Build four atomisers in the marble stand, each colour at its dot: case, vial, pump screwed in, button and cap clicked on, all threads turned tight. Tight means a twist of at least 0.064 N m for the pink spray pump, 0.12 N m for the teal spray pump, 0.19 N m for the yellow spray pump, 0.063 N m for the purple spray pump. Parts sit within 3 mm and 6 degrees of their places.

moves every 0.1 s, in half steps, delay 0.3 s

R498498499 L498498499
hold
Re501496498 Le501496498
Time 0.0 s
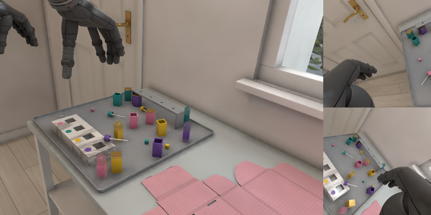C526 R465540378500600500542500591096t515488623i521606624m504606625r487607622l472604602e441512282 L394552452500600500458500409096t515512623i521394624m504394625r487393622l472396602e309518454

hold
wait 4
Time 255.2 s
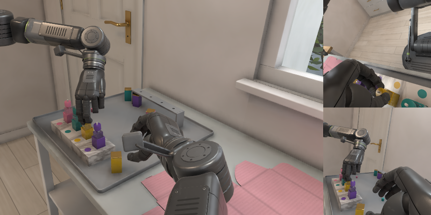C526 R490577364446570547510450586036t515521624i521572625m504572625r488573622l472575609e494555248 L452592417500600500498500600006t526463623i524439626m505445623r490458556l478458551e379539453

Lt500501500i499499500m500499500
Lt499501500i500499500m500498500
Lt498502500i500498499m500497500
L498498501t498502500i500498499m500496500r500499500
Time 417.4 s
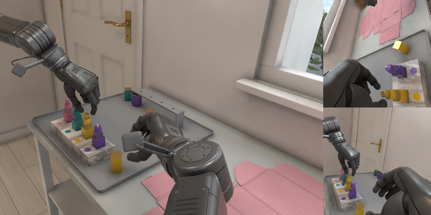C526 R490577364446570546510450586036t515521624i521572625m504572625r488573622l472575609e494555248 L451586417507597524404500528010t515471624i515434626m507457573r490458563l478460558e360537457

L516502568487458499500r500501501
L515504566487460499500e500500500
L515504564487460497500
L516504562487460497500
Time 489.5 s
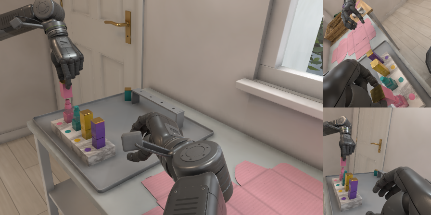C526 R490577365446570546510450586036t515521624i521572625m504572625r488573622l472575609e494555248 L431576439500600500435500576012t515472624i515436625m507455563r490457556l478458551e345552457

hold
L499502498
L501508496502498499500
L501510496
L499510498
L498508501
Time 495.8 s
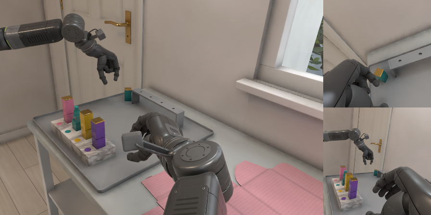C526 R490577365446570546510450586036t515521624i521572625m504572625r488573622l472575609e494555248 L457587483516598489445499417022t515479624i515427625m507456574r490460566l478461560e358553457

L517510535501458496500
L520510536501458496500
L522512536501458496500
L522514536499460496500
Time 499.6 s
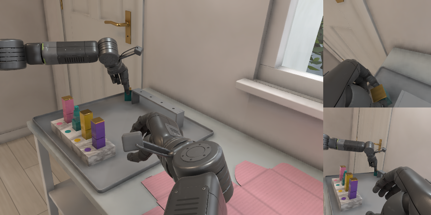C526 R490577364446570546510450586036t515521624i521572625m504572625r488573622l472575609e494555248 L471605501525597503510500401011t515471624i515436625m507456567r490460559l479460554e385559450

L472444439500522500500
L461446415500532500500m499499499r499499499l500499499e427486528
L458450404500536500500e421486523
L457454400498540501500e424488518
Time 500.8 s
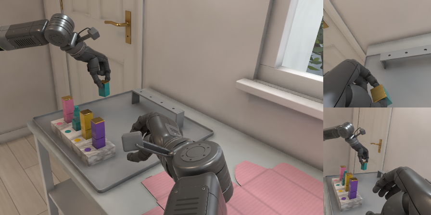C526 R490577364446570546510450586036t515521624i521572625m504572625r488573622l472575609e494555248 L454582460524596489456501410011t515471624i515436625m506455563r490457556l478458551e356553457

L459474401500536500500
L464482412498530501500
L472494433498522501500
L483502459498514501500
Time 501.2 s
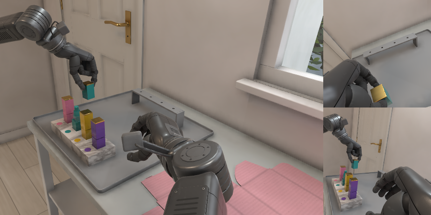C526 R490577364446570547510450586036t515521624i521572625m504572625r488573622l472575609e494555248 L446576440520597484434501425011t515471624i515436625m506455563r490457556l478458551e348551458

L491504480
hold
hold
hold
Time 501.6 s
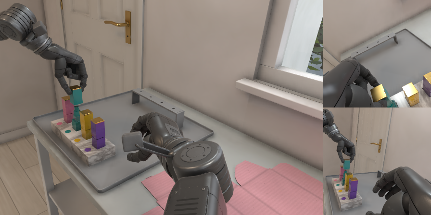C526 R490577364446570546510450586036t515521624i521572625m504572625r488573622l472575609e494555248 L441576429518597481425500434011t515471624i515436625m506455563r490457556l478458551e346550457

L500502500
L499506498502502501500
L499510498
L498508499
L498508501
L498508501
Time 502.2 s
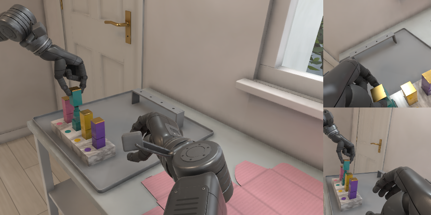C526 R490577365446570546510450586036t515521624i521572625m504572625r488573622l472575609e494555248 L441576428517597480425500434011t515471624i515436625m506455563r490457556l478458551e346550457

L498516499
L498522499
L496528499
L498528501
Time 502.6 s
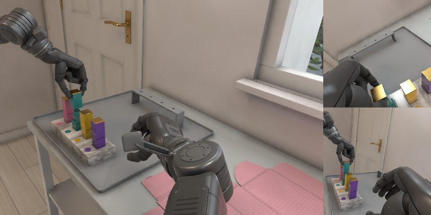C526 R490577365446570546510450586036t515521624i521572625m504572625r488573622l472575609e494555248 L441579428516597481424500435011t515471624i515436625m506455563r490457556l478458551e346551457

L498528499
L498528499
L498522499
L498514501
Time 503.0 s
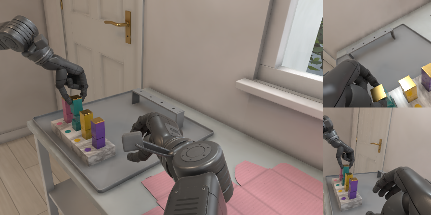C526 R490577365446570546510450586036t515521624i521572625m504572625r488573622l472575609e494555248 L441584428516597481424500435011t515471624i515436625m506455563r490457556l478458551e345554457

hold
hold
hold
Lt501482494i503518494
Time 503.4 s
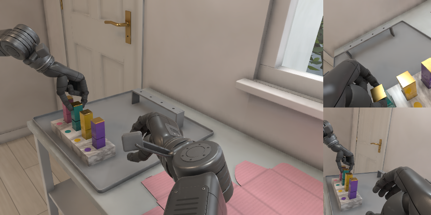C526 R490577365446570546510450586036t515521624i521572625m504572625r488573622l472575609e494555248 L441589428516597481424500435011t515471624i515436625m506455563r490457556l478458551e344556457

Lt500494499i501506499
Lt500501500i500499500
Lt500501500i500499500
Lt500501500i500499500
Lt500502500i500498500
Lt500505500i500496500m500500502r500501501l500501501
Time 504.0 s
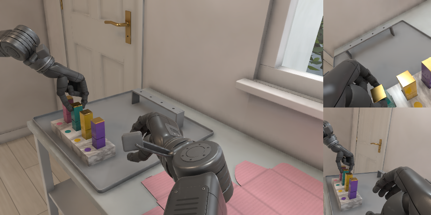C526 R490577364446570546510450586036t515521624i521572625m504572625r488573622l472575609e494555248 L441589428516597481424500435014t515473624i515434625m506455563r490457556l478458551e344556457

Li500495500m500499504r500501502l500500503
Li500497500m500500506r500502506l500501503
Lt500501500m500500506r500501504l501503504
L498494501r500501506l501502505
L498476501501498498500r500501505l500500503
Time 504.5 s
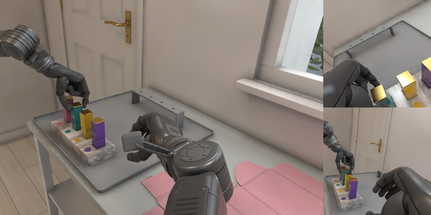C526 R490577364446570546510450586036t515521624i521572625m504572625r488573622l472575609e494555248 L441589428516597481424500435020t515478624i515430625m506455565r490458557l478459552e344556457

L497456503507496496500m500500502r500501503l500499503
L495448512517490495500r500500502l500500502e512472505
L493452522527486493500
L495460528533482491500m500500501
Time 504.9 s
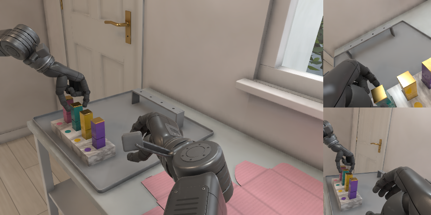C526 R490577365446570546510450586036t515521624i521572625m504572625r488573622l472575609e494555248 L441588428517597481424500435022t515479624i515428625m506455571r490460564l478461558e344556457

L494466531533480491500
L494470533533478493500m500501501
L495474535533478493500
L496478538533478493500m500501501
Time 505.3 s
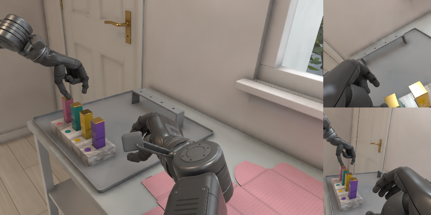C526 R490577364446570546510450586036t515521624i521572625m504572625r488573622l472575609e495555248 L441579433522598498430514430022t515479624i515428625m506455572r490460566l478461560e346551457

L496486538532478496500m500500501
L495498536530478496500m500500501
L496508530526482497500
L495510520516488498500
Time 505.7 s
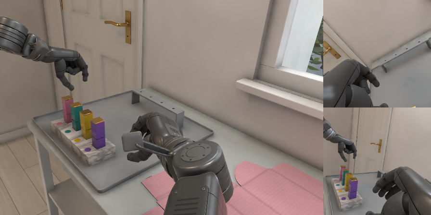C526 R490577364446570546510450586036t515521624i521572625m504572625r488573622l472575609e495555248 L440574440525594522442533426022t515479624i515428625m506456573r490460566l478461560e351550458

L496504507
hold
hold
hold
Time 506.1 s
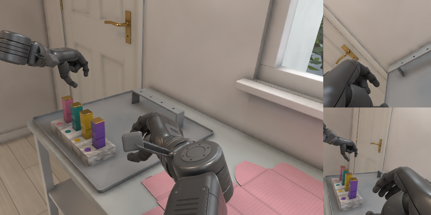C526 R490577364446570546510450586036t515521624i521572625m504572625r488573622l472575609e494555248 L440574447523588541452547426021t515479624i515428625m506457574r490460566l478461560e354552458

Lt505498501i500496500m500500501
Lt528485498i500480500m499500514r500501505l501500501
Lt547465486i503453490m498471546r498491534l500500516
Lt545447469i508442478m497418543r494449553l492478540
Lt519440457i509457476m499399512r493405530l482436536
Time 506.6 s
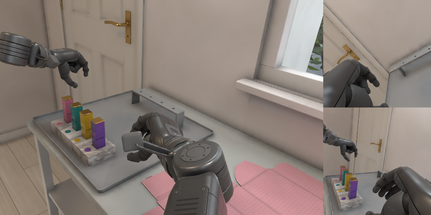C526 R490577364446570546510450586036t515521624i521572625m504572625r488573622l472575609e495555248 L440574447523588541452547426022t516478624i515427625m506457574r490460566l478461560e354552458

Lt494451462i508477483m500427484r495413499l479424510
L498498501t486472479i505490490l488445487
Lt491489493m501490491r500486489l498480487
Lt495496498i501498497m500494494r500492492l502493493
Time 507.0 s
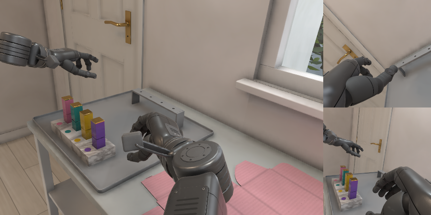C526 R490577364446570546510450586036t515521624i521572625m504572625r488573622l472575609e494555248 L440574447523588541452547426036t571425596i522367607m503381624r484408622l471436602e354552458

L498504501t497498500i500497497r500494493l501494494
L498516501
L498540501i500497497m500499499l500498498e495514497
L498568499t497499500e493528496
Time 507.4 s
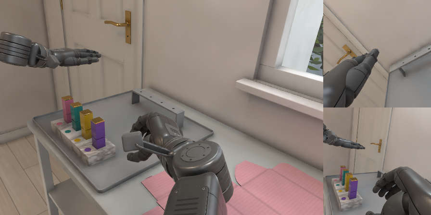C526 R490577364446570546510450586036t515521624i521572625m504572625r488573622l472575609e494555248 L440574447523588541452547426028t558397575i526359600m504350605r483360603l459383590e354552458

L498586499i500499498e492538494
L496592499t501500500e494546491
L498578501i500499498e494536493
L498562499i500499498
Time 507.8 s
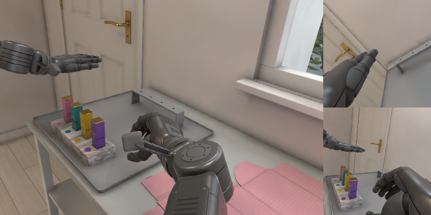C526 R490577364446570547510450586036t515521624i521572625m504572625r488573622l472575609e494555248 L440581447523588541452547426030t555396575i527356597m504346602r483355597l460377585e354555457

L498536499t501500500i500499498
L498516499
hold
hold
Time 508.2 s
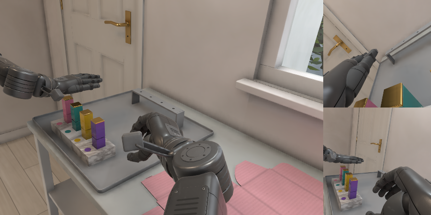C526 R490577365446570546510450586036t515521624i521572625m504572625r488573622l472575609e494555248 L440596447523588541452547426029t556396574i526358599m504346602r483355597l460377585e352562456

L498508501t498499500
L498518501
L498526499
L498526499t501500500
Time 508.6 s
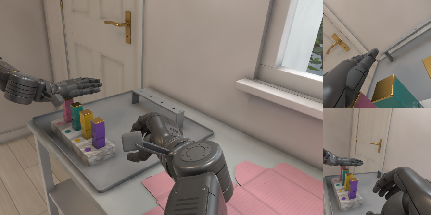C526 R490577364446570547510450586036t515521624i521572625m504572625r488573622l472575609e494555248 L440599447523588541452547426029t557397574i526359600m504346602r483355597l460377585e352563455

L498526501
L496524501
L496524499t499500500
L496526499t498499500
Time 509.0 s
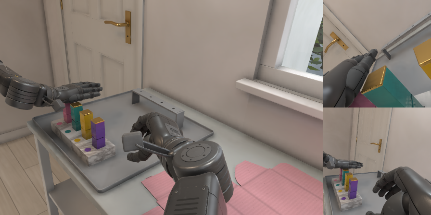C526 R490577364446570546510450586036t515521624i521572625m504572625r488573622l472575609e494555248 L440604447523588541452547426028t556396574i526359600m504346602r483355597l460377585e352566455

L498532501t499500500e501508498
L499536502
L499536502498500494500
L501534502497498490500t499500500
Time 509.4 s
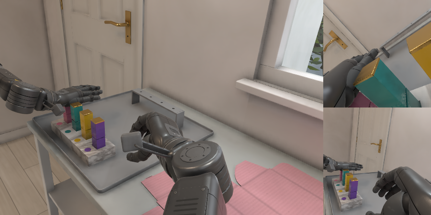C526 R490577364446570547510450586036t515521624i521572625m504572625r488573622l472575609e494555248 L440606447523588541452547426029t557397574i526359600m504346602r483355597l460377585e352567454

L499534502497498490500t499500500
hold
hold
hold
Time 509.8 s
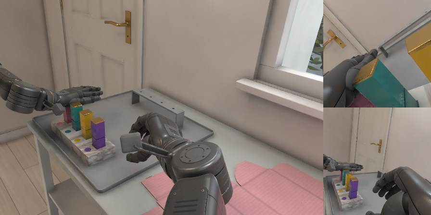C526 R490577364446570547510450586036t515521624i521572625m504572625r488573622l472575609e494555248 L440607447524589539452546425029t556396574i526359600m504346602r483355597l460377585e352566454

L497514505t500499500
L499492502
L509462494
L522438480507500496500e542484503
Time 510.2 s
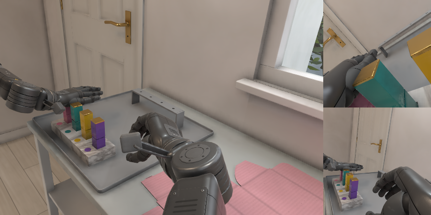C526 R490577364446570547510450586036t515521624i521572625m504572625r488573622l472575609e495555248 L440607446525589538453545424029t555396574i526359600m504346602r483355597l460377585e351567454

L537440459506500500500t501501500e574486499
L544464447505500503500e589498493
L539496452503500503500t500500501e575512486
L523514471
